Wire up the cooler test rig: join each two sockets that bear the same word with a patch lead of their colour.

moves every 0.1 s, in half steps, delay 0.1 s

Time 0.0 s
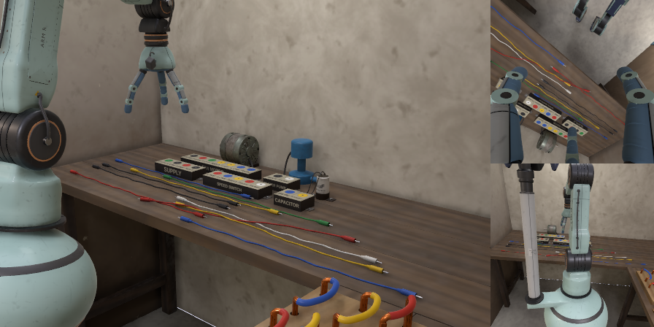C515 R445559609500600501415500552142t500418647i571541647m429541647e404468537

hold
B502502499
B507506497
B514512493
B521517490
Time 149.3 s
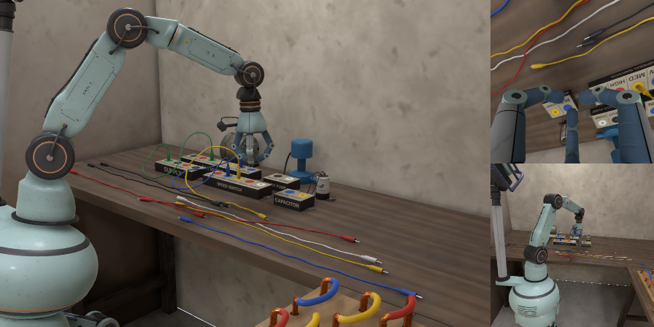C515 R506607640504600496519503598025t500478632i517510632m482510632e425512624

R527536437499578492500
R527540437499574492500
R525544439499566494500
R519542450501542496500
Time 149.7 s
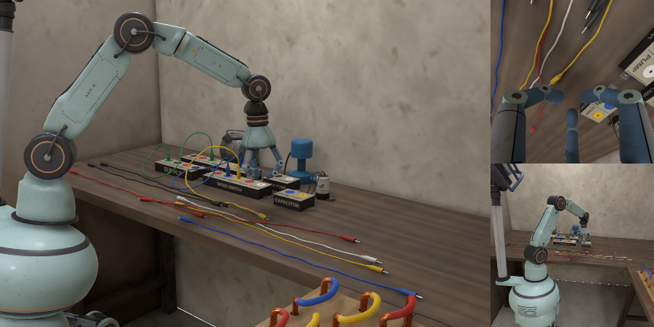C515 R512615626506600493570501572027t500478633i518511632m482510632e430515621

R513536467500518498500
R506522485498506498500
hold
hold
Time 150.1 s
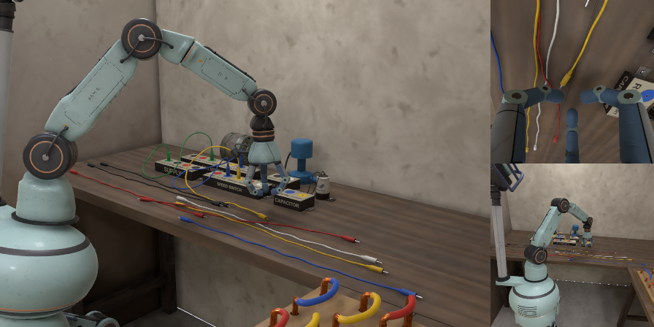C515 R515623618506599491583500556027t500478633i518511632m482510632e435518619

hold
hold
hold
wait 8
R492528499502502500500
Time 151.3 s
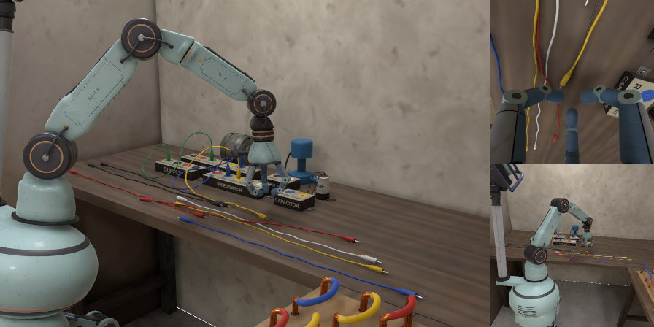C515 R515623618507599491583500556027t500478633i518511632m482510632e435518619

R486554500502504502500
R486562500
R488560500500502500500
R492548499
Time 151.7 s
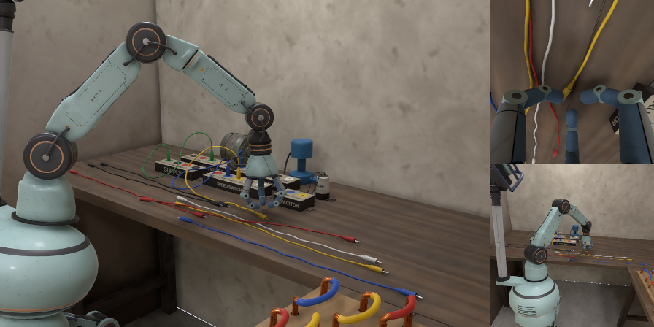C515 R512634618505599491584500555027t500478633i518511632m482511632e437521620

R498534500
R500518500
hold
Ri501501502
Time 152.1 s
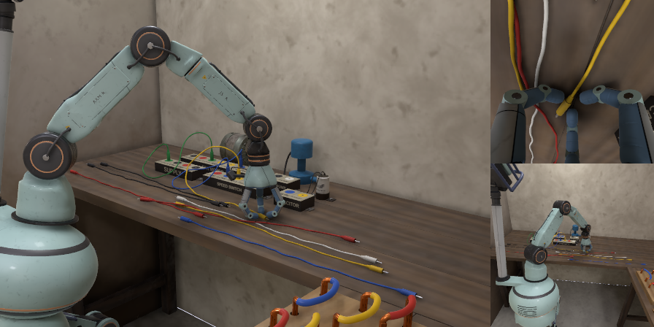C515 R512640619506599492584500554026t500478632i518511631m482511632e440523620

Ri502501502
hold
Ri502501503
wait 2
Rt500505500i498498502m504498500
Ri497498501
Rt500505500m504498500
Rt500504500i497498501m504498500
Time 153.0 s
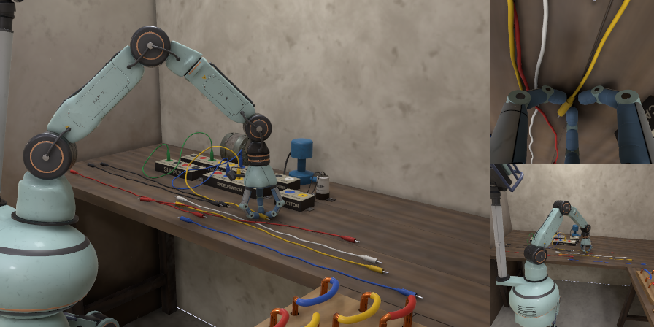C515 R512640619506600492584500554019t500482632i516509631m485509632e440523620

Rt500499500i497498501m502499500
Rm499500500
Ri497498501
hold
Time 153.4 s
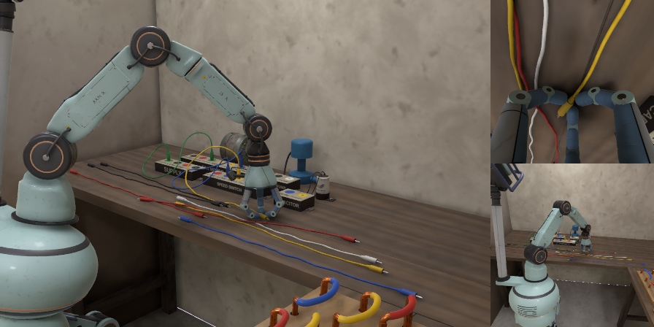C515 R512640619506599492584500554016t500483632i512507631m486509633e440523620

Ri497499502
Ri497498501
Rt500501500i499500500m502498499
Rt500505497i496498496m507496495
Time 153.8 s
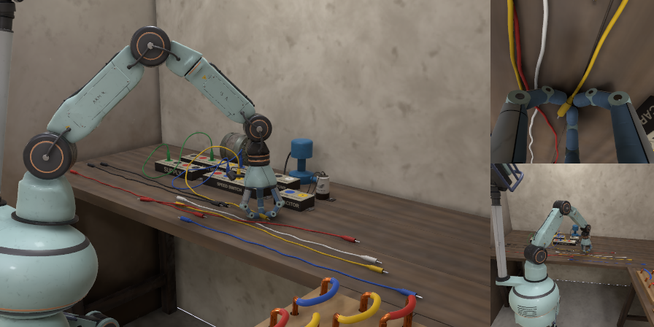C515 R512640619506599492584500554014t500482632i509505632m485509633e440523620

Rt500509495i492495493m511493492
Rt500509495i491494493m510494493
Rt500506498i496496497m505496497
hold
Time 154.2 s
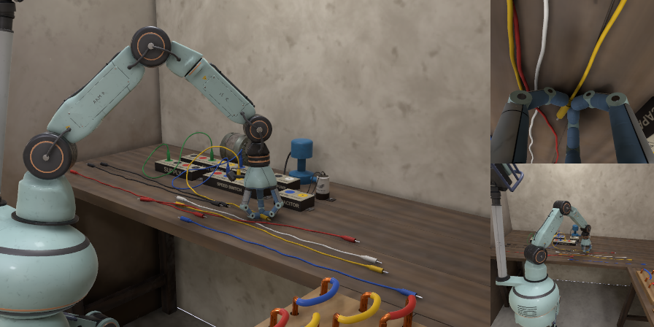C515 R512640618505599492584500554005t500485630i505504629m492507629e440523620

hold
Ri497497498
hold
hold
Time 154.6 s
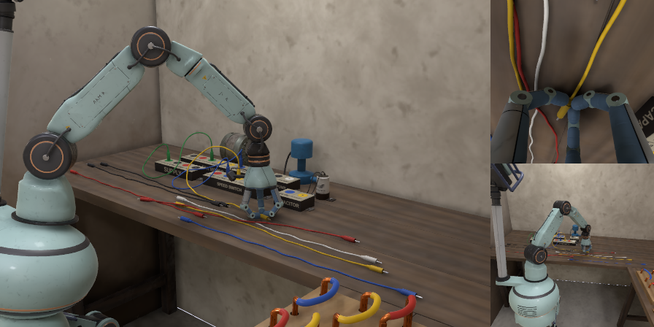C515 R512640618505599491584500554005t500486631i505505629m492507630e440523620

R500498500t500506497i496496497m505495497
R500492500
R500488500
R500484500
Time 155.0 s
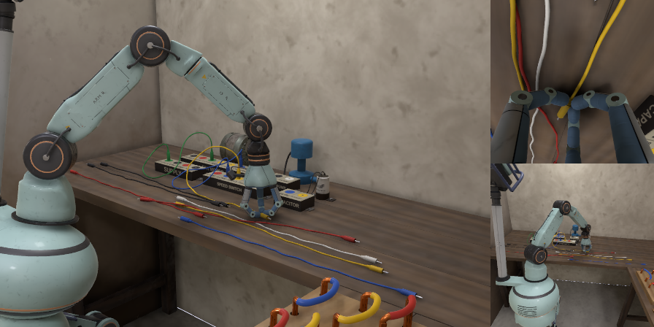C515 R512639618505599492584500554005t500486631i505504630m492507630e440523620

R500480500
R500476500
R500478500
R500484500
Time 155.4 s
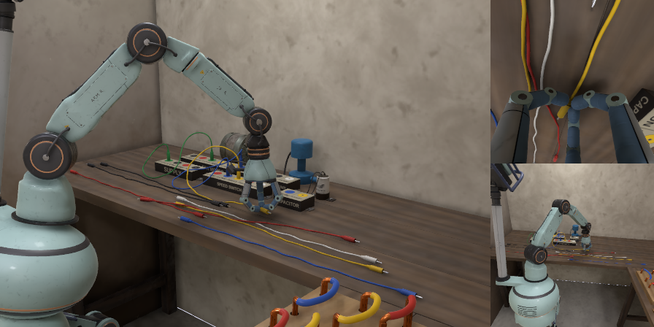C515 R512634618506599492584500554005t500486631i505504630m492507630e438521620

R500490500
hold
hold
hold
R497478504
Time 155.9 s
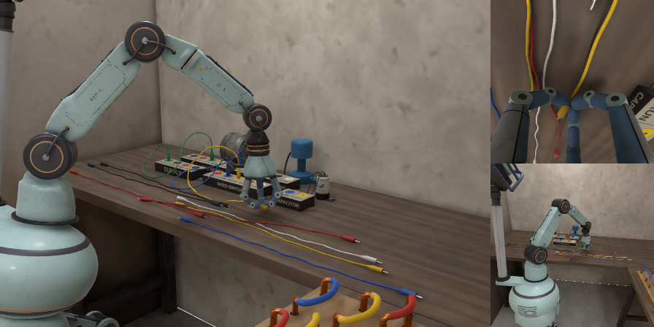C515 R512633618506599492584500554005t500486631i505504630m492507630e437520620

R493452509
R486428516502502502500
R479418521506502503500
R469418534509500505500t500506497i495495495m505494495
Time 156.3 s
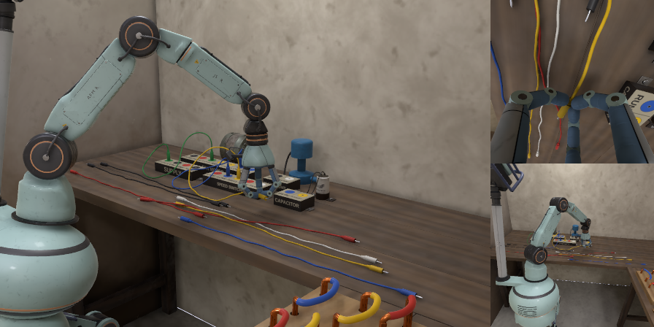C515 R510623620505600492584500554005t500486631i505504630m492507630e432516620

R457422549511500508500t500507496i494495494m506493494
R445442563513500508500t500508496i492494493m508493493
R438466572513500508500
R433484578515502508500t500509495
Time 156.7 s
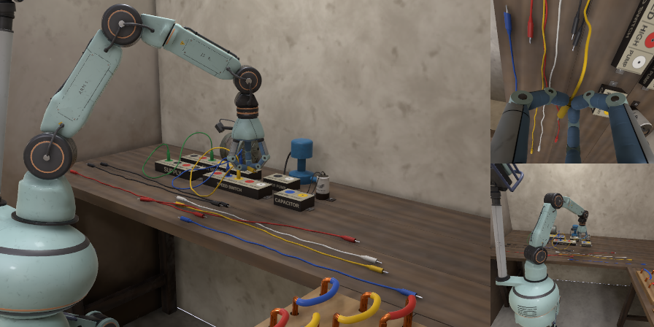C515 R501607630501600500584499554004t500486631i505504630m492507630e421509620

R431496579517500510500m508492493
R431500579516500512500
R431502579518500513500
R431502579518498513500
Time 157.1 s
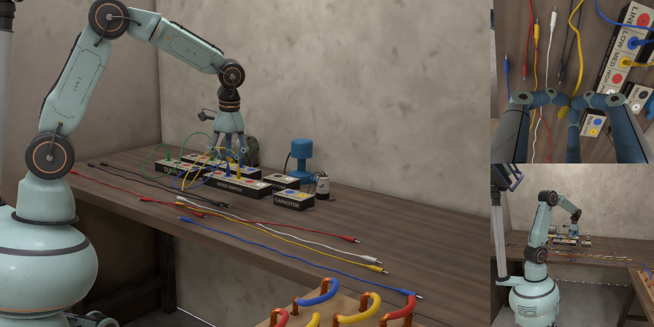C515 R486605648494599511585499553004t500487631i505504630m492507630e413505622

R431502579520498513500
R433502580520498513500
R431502579520498513500
R431502579520496515500
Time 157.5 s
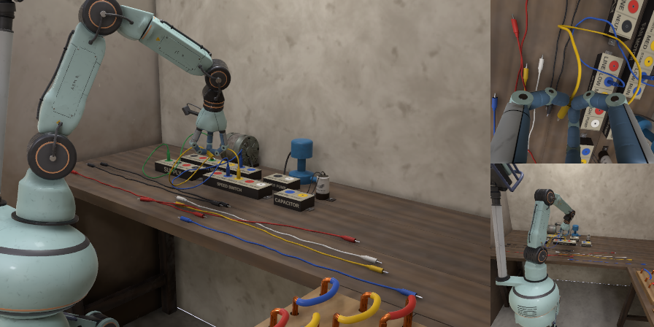C515 R470605665486596524584499554004t500487631i505504630m492507630e407503623

R433502578520496515500
R433502580522496515500
R432502582522494515500
R442504587522494515500
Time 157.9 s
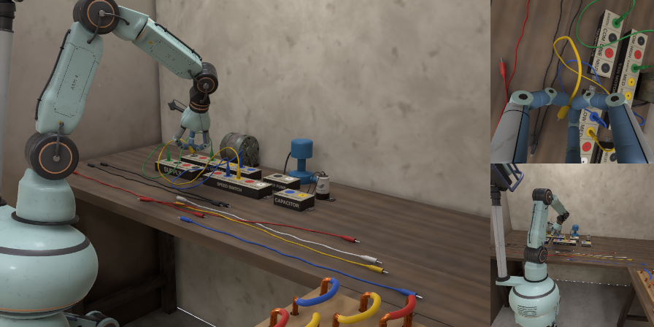C515 R455605683475590537583500556004t500487631i505504630m492507630e405503625

R457504593520494515500
R484502599520494515500
R517502597520494515500
R546504593520494515500
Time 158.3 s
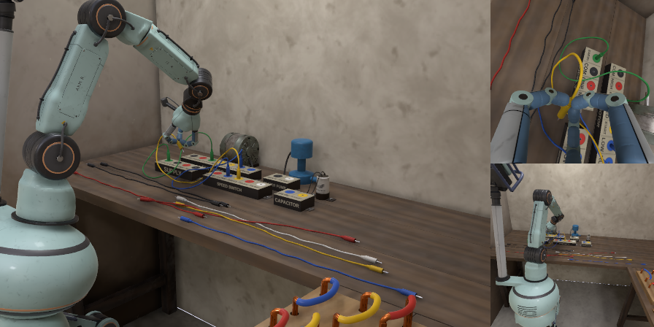C515 R445605703464580547580500560004t500487631i505504630m492507630e409506631

R565504586518496513500
R572504581516496512500
R574506579516494512500
R576516577517494510500
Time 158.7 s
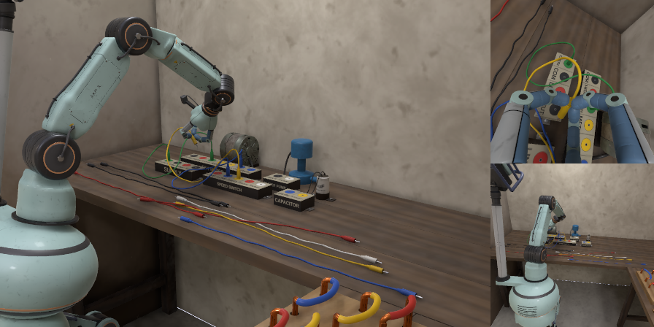C515 R456605722454570555577501564004t500487631i505504630m492507630e424519642

R571528572513496510500
R555546556509498507500
R536560535
R518556517504502501500
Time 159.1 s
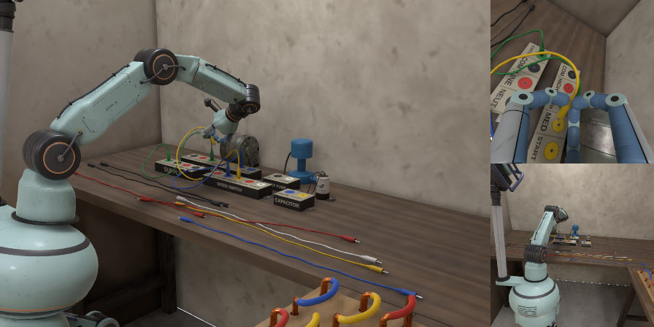C515 R470610737446561558574501567004t500487631i505504630m492507630e439541652

R507544507t500508496i493494495m507493495
R502526500t500506497i495495496m505494496
Rt500507496m506494495
Rt500509495i493494494m507493494
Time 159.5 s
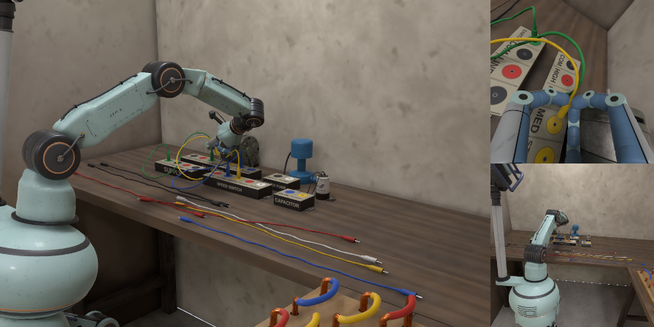C515 R472620739446560559574500567004t500486632i504504631m493507631e442548654

Rt500508496i494495495m506494495
Rt500509496i493494494m507493494
Rt500510495i492494493m508492493
Rt500510494i491493492m509492492
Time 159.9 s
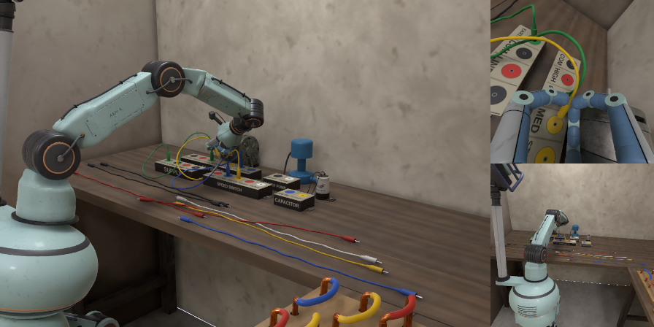C515 R472620739447560560575500566004t500487632i504504631m493507631e442547654

Rt500510494
R502502500
R504508499
R504514499502498500500
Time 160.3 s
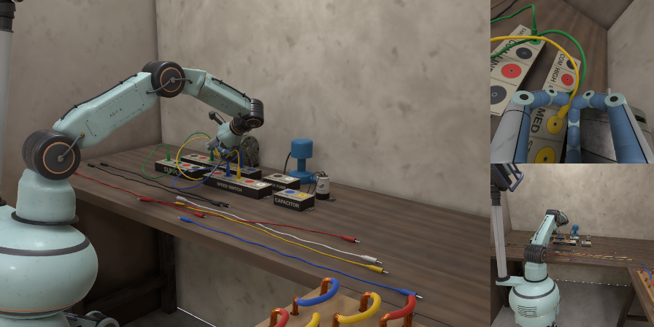C515 R472620739447560560575500566004t500487632i504504631m493507631e442548654

R502514502
R497512506
R493508507
R493508509
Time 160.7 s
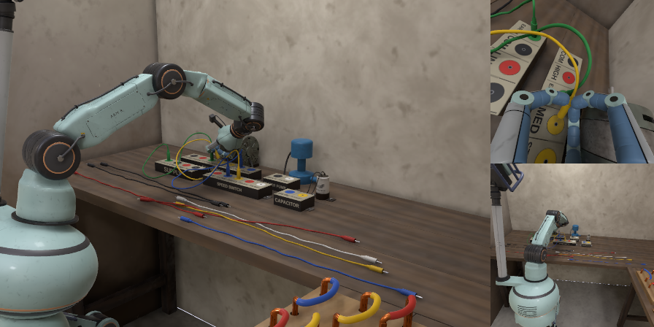C515 R472622739447560560575500567004t500487632i504504631m493507631e442549654

hold
R497504504
hold
hold
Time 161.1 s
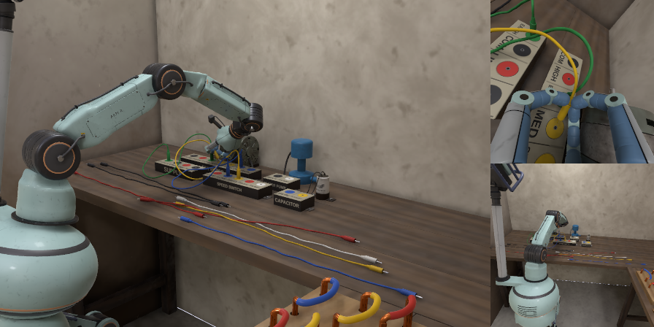C515 R471623740446560560574500567003t500487632i504504631m493507631e442549655

hold
R500502500
R501502496
R503502496
R505502495
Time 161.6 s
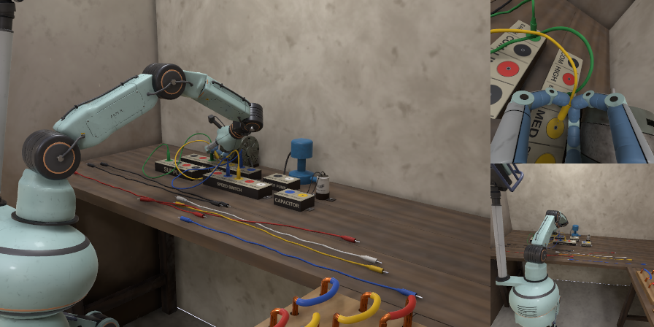C515 R471623740446560560574500567003t500487632i504504631m493507631e442549655

R507504495
R505504495
R503506496
R502504498t500509495i492494493m508492493
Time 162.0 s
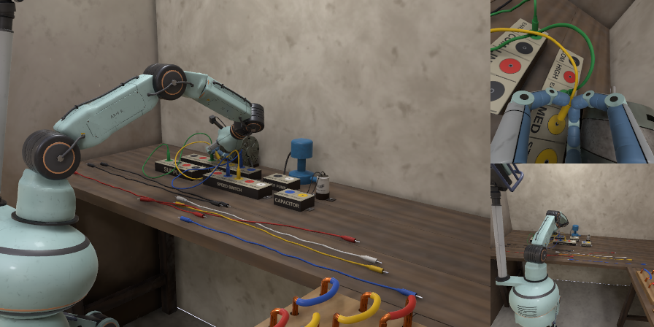C515 R472623739446560560574500567003t500487632i504504631m493507631e443550654

R505500497498500500500t500507496i494495495m506493495
R509498493494498501500t500508496i493494494m506493494
R514496490494496501500t500509495i492493493m508492493
R516496488494496501500t500510494i491493492m509491492
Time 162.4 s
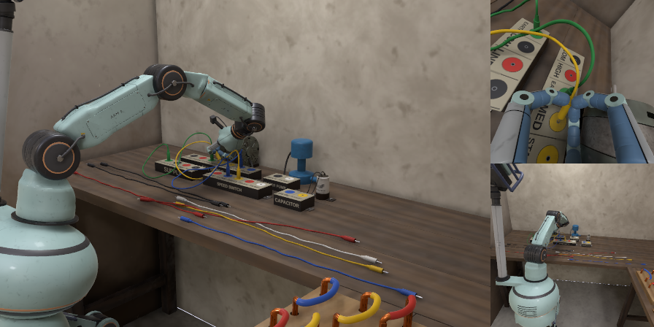C515 R473623738446561558574501568004t500487632i504504631m493508632e443550654

R518498486494496501500i490493491m509491491
R518500484494496499500t500511493m509491491
R518502486494494499500
R518504488496494499500
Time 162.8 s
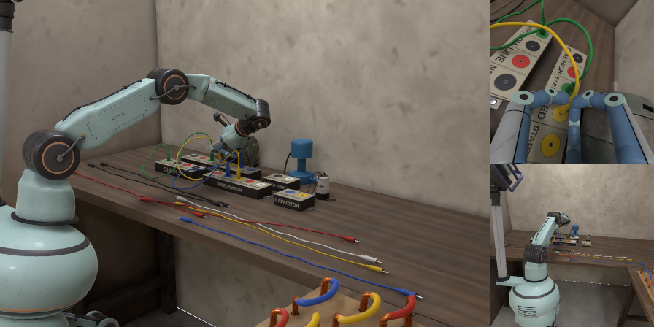C515 R476622736444563554572505570004t500486633i505504631m494508632e445553654

R515504492498496498500
R513504494498496498500
hold
hold
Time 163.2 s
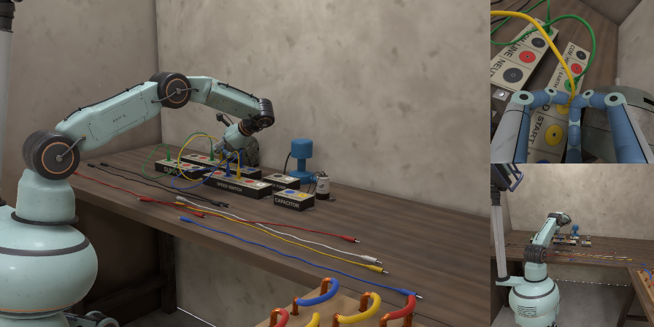C515 R477622734442564551570506572003t500486634i505503631m495508631e446556654

hold
hold
hold
hold
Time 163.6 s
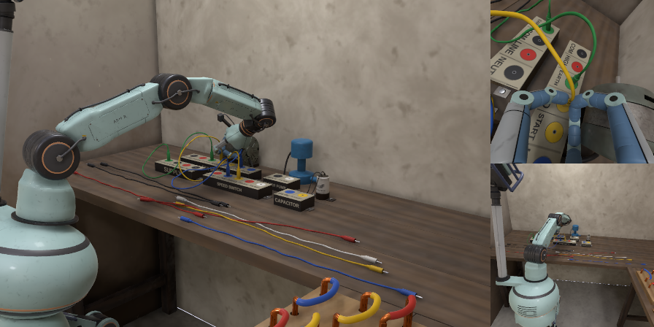C515 R478622733442564551569506572004t500486634i505503631m495508631e447556654

R502504500
R500506498
R500508500
R502510500
R502512500
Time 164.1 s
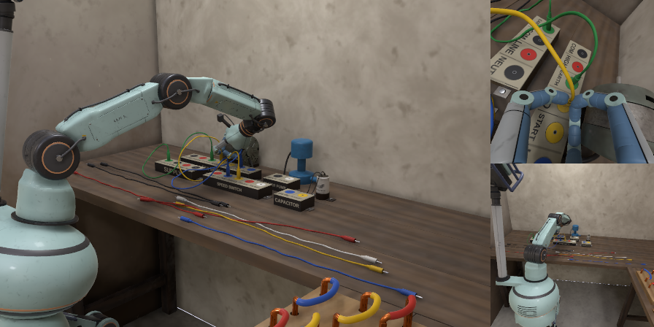C515 R478622733442564551569506572004t500486634i505503631m495508631e446556654

R502514500
hold
hold
R502510500m508492492
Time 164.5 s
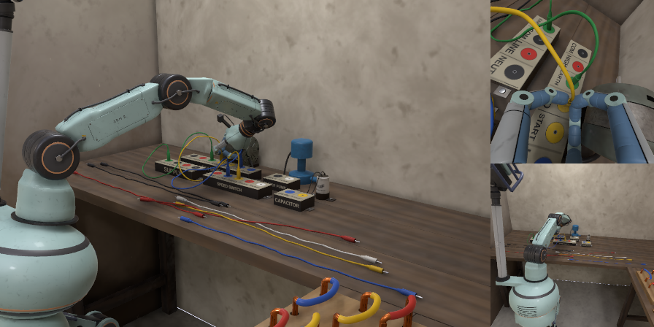C515 R478623733442564550569506572004t500486633i505503631m495508631e447557654

R502508500499500496500t500509494i493496494m505494494
R500506502490498486500t500503497i501500499m498498499
R500504502481498475500t500498499i508504502m492501501
R498502502472496468500i509505503m492501502
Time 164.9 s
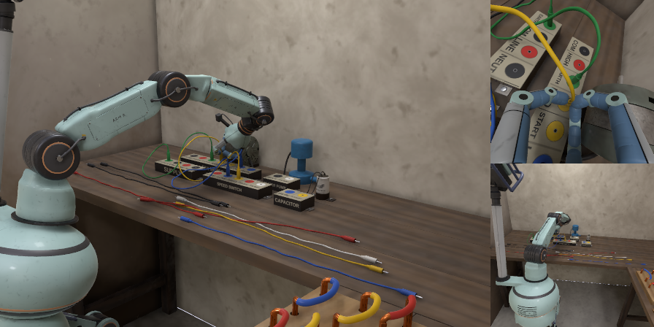C515 R478623733446570547569505572006t500485633i506504630m494509631e445555654

R498498502469496463500t500498501i509504503m492501502
R495492503467496459500t500499500i505502501m495500501
R496492501466496457500i501500500m498499500
R497494504465496459500m500499500
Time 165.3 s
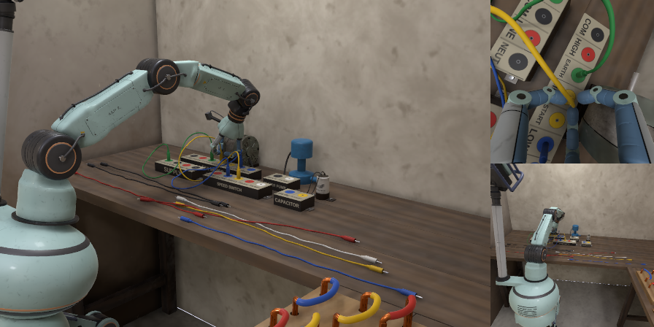C515 R478623733468591527568503573018t500484633i515509633m485509633e437546658

R497494504467498461500
R498494502471498464500
R500496500476498470500
R500500500486498484500
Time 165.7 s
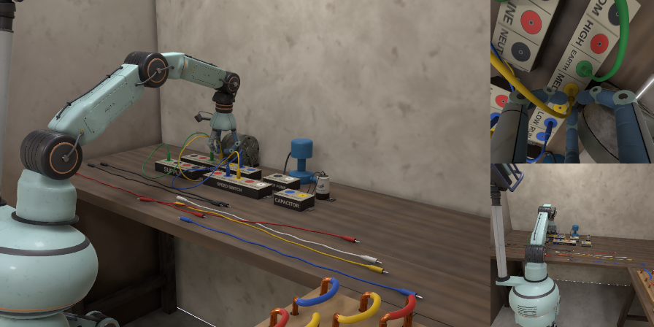C515 R478622732495600504567500574017t500483632i515508633m485508633e428542663

hold
R500500500498500498500
hold
hold
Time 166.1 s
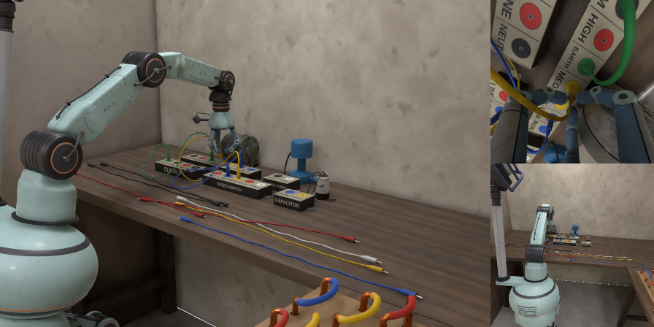C515 R479622732500600500567500575017t500483632i515508633m485508633e426542665

hold
R498502502t500505501i495497500m505498500
R497502504
R497502504t500505500i495497500m505497500
Rt500502498i496498497m503498497
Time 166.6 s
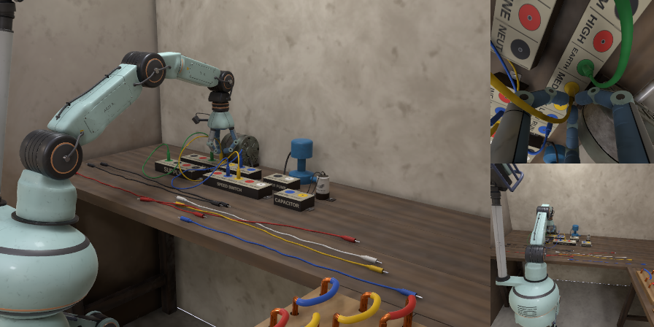C515 R478622733500600500567500575010t500487633i511506633m489507633e426542665

Rt500506495i492495493m508495493
hold
R500504500t500506496i492496494m508495494
R500510500t500505497i493496495m508496495
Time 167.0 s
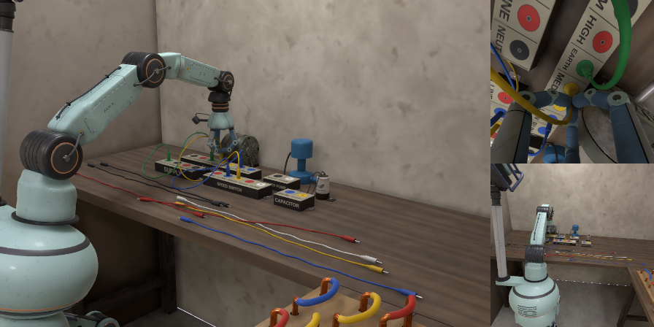C515 R478623733500600500567500575004t500490631i508504631m491505631e426542665

R500516500t500506497i492496495m508495495
R500520500t500507496i491495493m510494493
R500522500i490494492m511493492
R500526500t500508496i489494492
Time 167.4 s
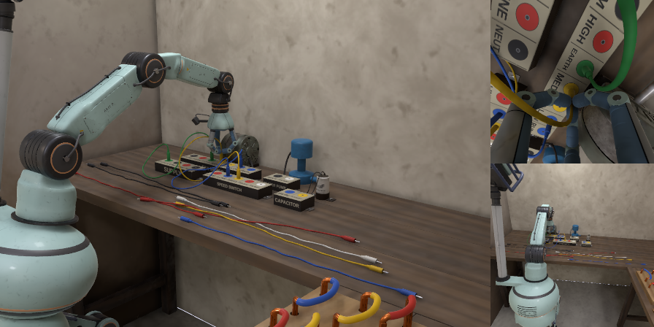C515 R478623733500600500567500575004t500490631i508505631m491505631e426542665

R500526500t500508495i488493491m512493491
R500528502t500509495
R500530502i487493490m513492490
Rt500510495m514492490
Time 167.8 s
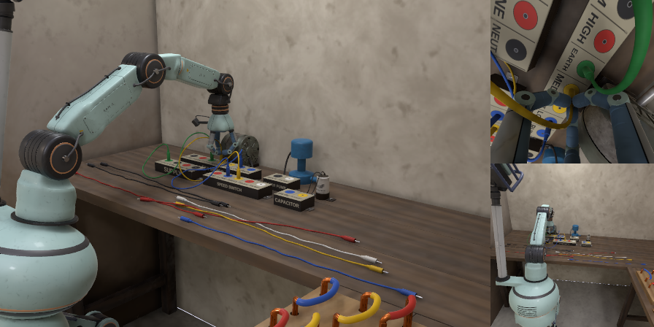C515 R478624733501600501567499575004t500489630i508504630m491505630e426543665

Rt500511494i486492489
Ri485492489m515491489
R500526502i485491488m516491488
R500518502t500512493i484491487
R500506502m517490487
R500500502t500513492i483491486m517490486
R500498502i482490485m518490485
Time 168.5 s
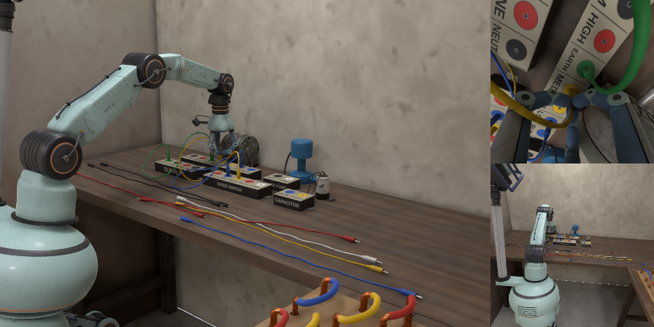C515 R478624733500600500567500575004t500489631i508504631m491505631e426543665

R500498500t500512492i484491486m516491486
Rt500511493i486492488m514492488
Rt500509495i489494491m511493491
Rt500505497i493497495m507496495
Rt500504498i494497496m506496496
Rt500499499i499500498m501499498
Rt500490500i509505500m492505500
Rt500483502i515509501m485509501
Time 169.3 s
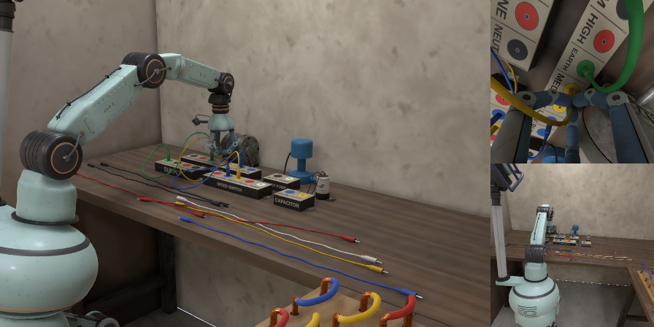C515 R478624733500600500567500575004t500489632i508504632m491505632e426542665

Rt500485501i515509501m485508501
Rm491505501
hold
hold
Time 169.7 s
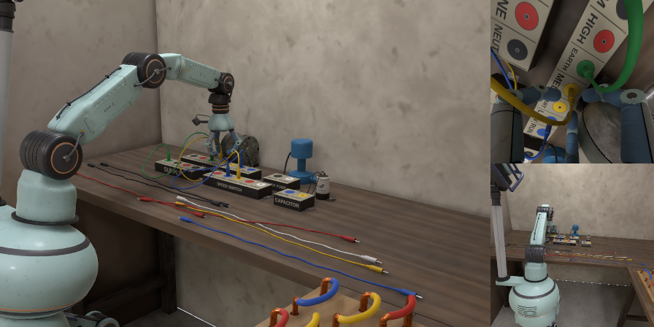C515 R478624733500600500567500575037t500473633i523513632m477513633e426542665

hold
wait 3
R500498502
R500492502
R500484500
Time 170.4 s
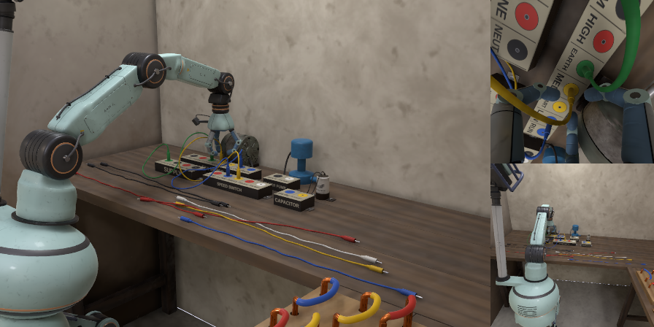C515 R478623733500600500567500575040t500472633i524514632m476514633e426543665

R500470500
R498458498
R497448495
R495438495
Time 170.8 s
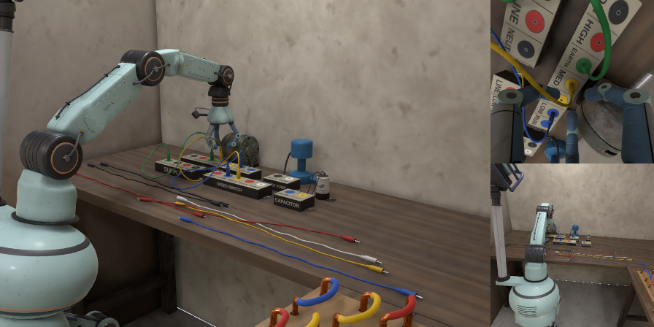C515 R478616733500600500567500575040t500472633i524514632m476514633e426541665

R491438491
R487444488
R486450484
R486458484
